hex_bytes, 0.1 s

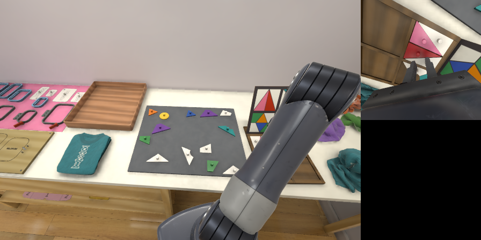R 443 629 461, 1 100 0, -65 1 76, 25. Base. Camera 690, 0 73 69, 100 0 0

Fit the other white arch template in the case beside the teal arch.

9098918038037FD8E5C65800800800
